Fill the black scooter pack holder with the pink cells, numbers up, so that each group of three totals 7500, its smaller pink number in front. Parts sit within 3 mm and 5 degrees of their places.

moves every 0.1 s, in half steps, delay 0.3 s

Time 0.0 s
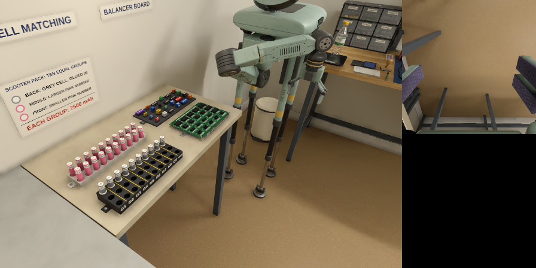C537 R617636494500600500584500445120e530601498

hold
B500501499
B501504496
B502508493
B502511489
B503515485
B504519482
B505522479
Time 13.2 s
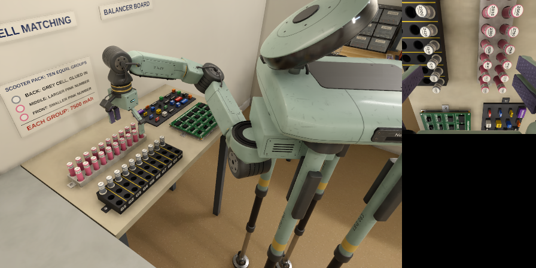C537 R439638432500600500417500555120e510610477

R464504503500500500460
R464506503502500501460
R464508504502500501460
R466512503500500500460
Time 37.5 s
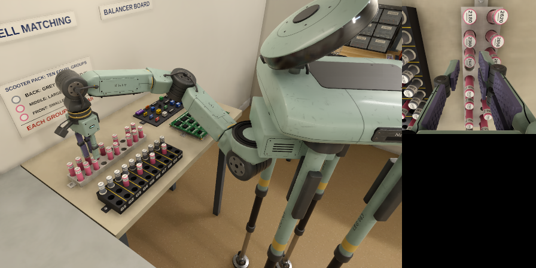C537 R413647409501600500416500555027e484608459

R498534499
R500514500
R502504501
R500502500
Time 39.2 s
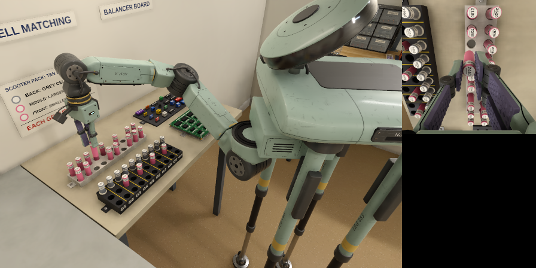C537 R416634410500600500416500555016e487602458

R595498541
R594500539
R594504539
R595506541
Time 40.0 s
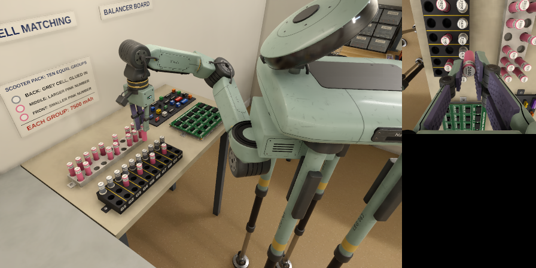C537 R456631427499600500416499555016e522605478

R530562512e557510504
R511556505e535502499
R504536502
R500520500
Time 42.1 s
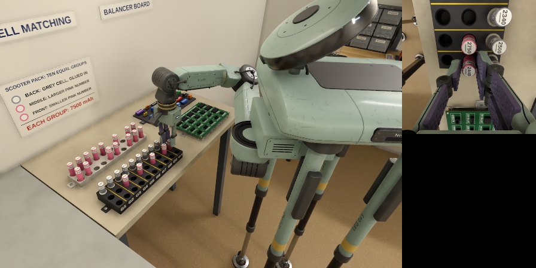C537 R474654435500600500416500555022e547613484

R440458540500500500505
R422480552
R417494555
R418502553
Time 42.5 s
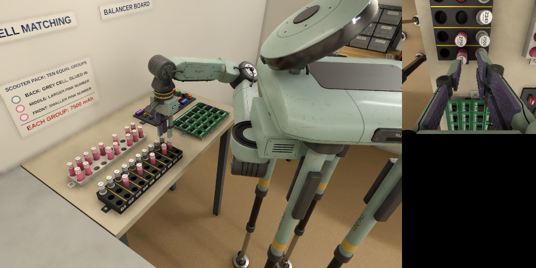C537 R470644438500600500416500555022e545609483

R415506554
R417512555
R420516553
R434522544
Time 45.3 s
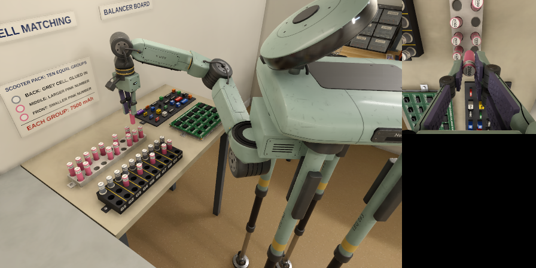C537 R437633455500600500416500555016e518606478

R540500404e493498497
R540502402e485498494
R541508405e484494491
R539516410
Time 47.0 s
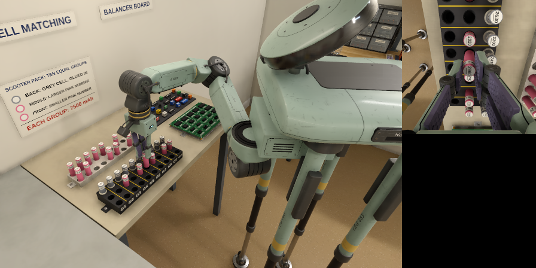C537 R457646408500600500416500555016e515603475

R500528500
R500514500500500500510
R500504500500500500506
hold
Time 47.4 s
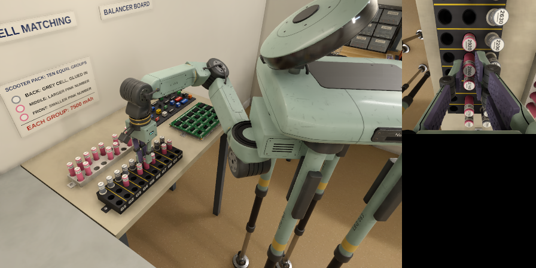C537 R457653408501600500416500555016e514606476

hold
hold
hold
R500470500
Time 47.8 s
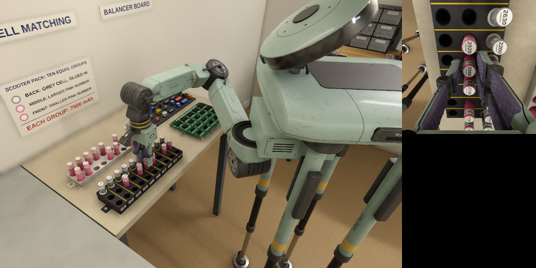C537 R457654408501600500416500555022e514606477

R494444504
R468442519
R440460540500500500505
R422478552
R414494556
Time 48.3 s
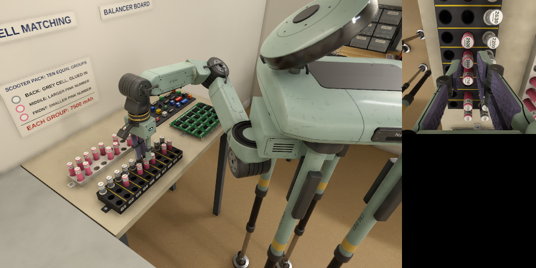C537 R456646409500600500416500555022e514604476

R414508556
R416516556
R435524542
R454526529
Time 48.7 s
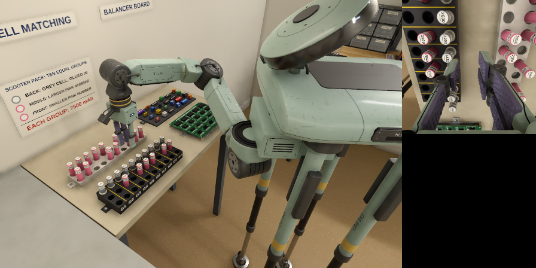C537 R439643420501600499416501555027e509604473

R477516514
R493506506
hold
R500500500
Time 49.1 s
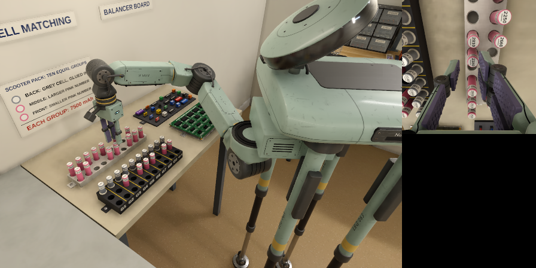C537 R426647428501600500416501555027e502608472

R500504500
R500524500
R500540500500500500486
R498534499
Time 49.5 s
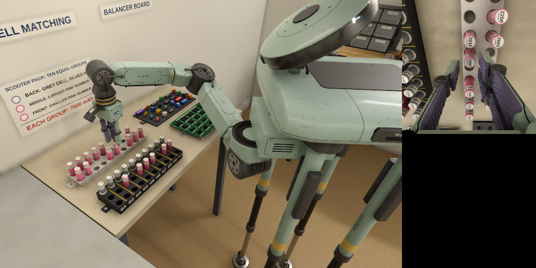C537 R426647429501600500416500555027e502608472

R500516500
hold
R500500500500500500494
hold
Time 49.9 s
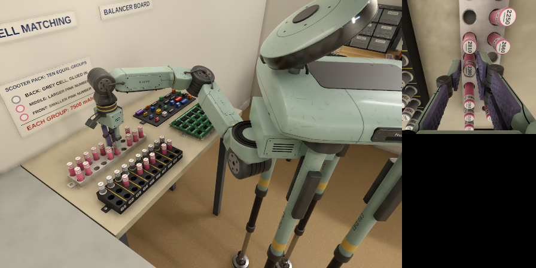C537 R426654429501600500416500555019e502611473

hold
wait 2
R500470500
R500438500
R503416497
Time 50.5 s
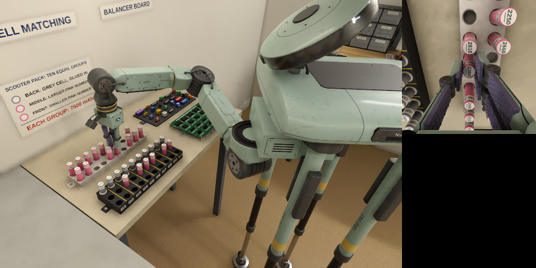C537 R426654429501600500416500555016e502611473

R510414491
R531428472
R554452449
R571472432
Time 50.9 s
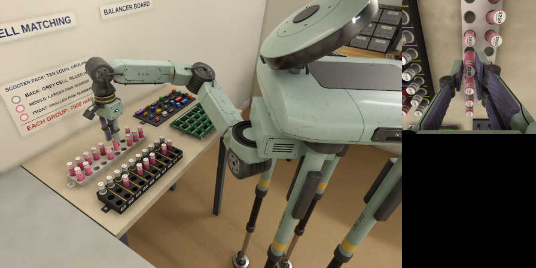C537 R426643429500600500416500555016e502606471

R580488427
R581498425e529476499
R581506425e512496503
R576516430e491518507
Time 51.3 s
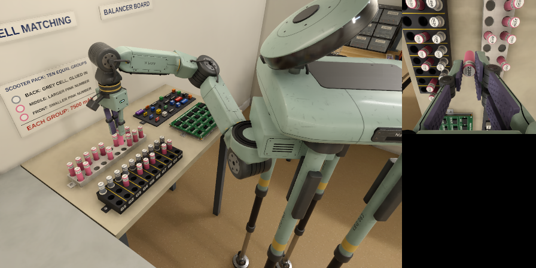C537 R439631416500600501416499555016e507598469

R564528440
R543546457
R524560478
R508556492
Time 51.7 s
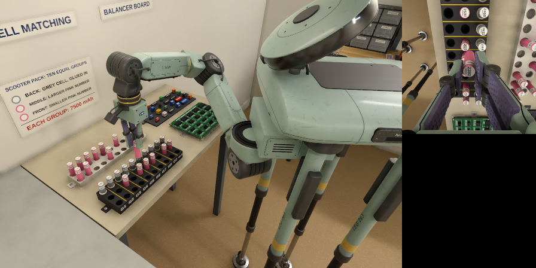C537 R456633401500600501416499555016e508598470

R501540498
R500518500
hold
R500500500
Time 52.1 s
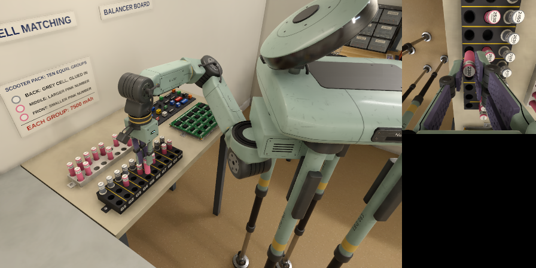C537 R460644397501600500416500555016e507602471

hold
R500502500
R500510500
R500522500
R500534500
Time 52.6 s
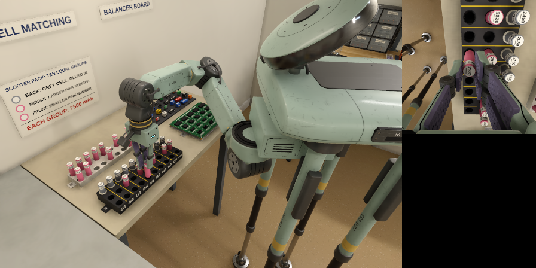C537 R460646397500600500416500555016e507602472

R500540500
R500528500
R500512500500500500510
R500504500500500500506
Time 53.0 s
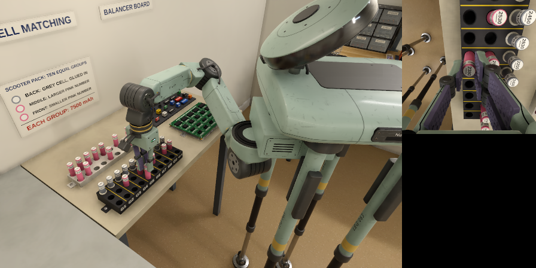C537 R460650397500600500416500555016e507604472

hold
hold
hold
hold
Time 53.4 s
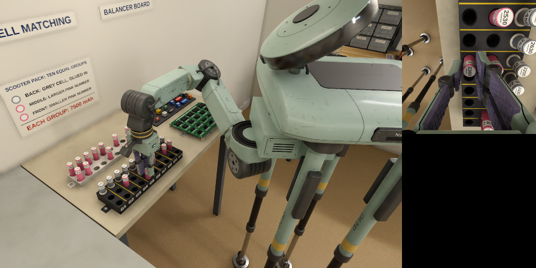C537 R460654397500600500416500555022e506605473

R500470500
R494444504
R470444520
R441460538500500500505
R423478551
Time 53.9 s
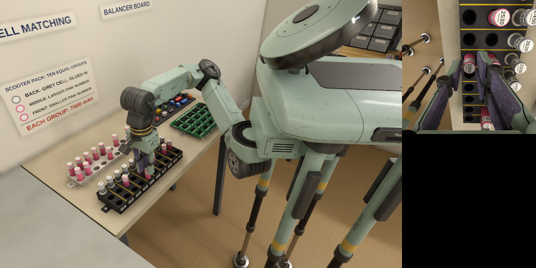C537 R460650397500600500416500555022e507605473

R420494553
R420502553
R417506555
R418510553
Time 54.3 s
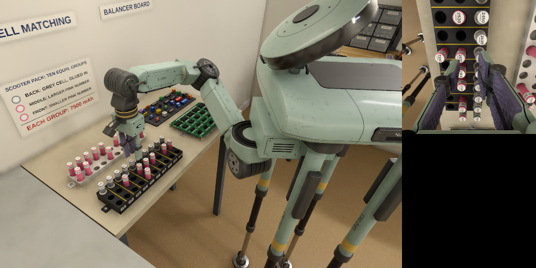C537 R447642405501600499416501555027e505604471

R423514551
R438520541
R456524529
R477518514
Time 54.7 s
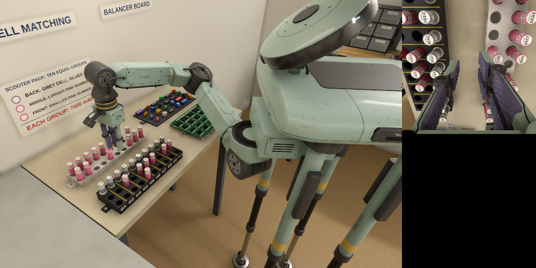C537 R429644417501600499417501555027e499607470

hold
hold
hold
R500524500
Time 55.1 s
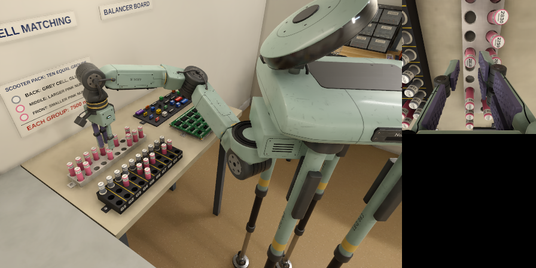C537 R421647422501600500416501555027e495610468

R500544500500500500486
R499536502
R500514500
hold
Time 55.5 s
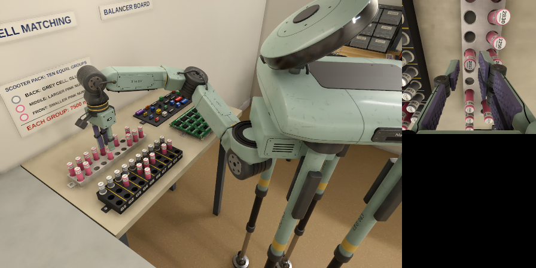C537 R421651422501600500416501555027e495611469

R500502500
R500502500500500500494
hold
hold
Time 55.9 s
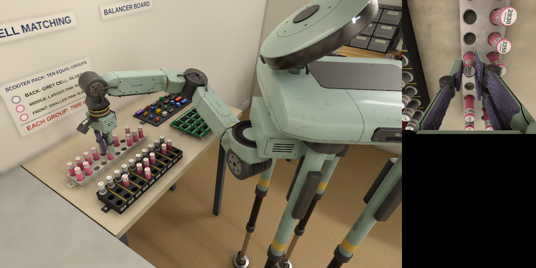C537 R421654422501600500416500555016e495613470

hold
R500472500
R500440500
R503416497
R508410490
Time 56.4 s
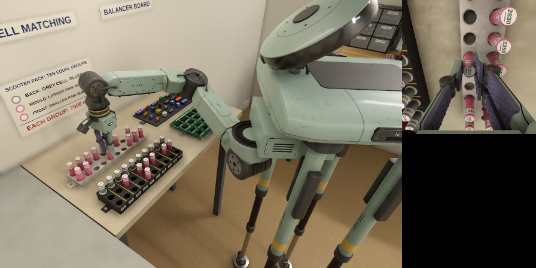C537 R421654422500600500416500555016e495613470

R529428471
R552450448
R556474443
R553486446
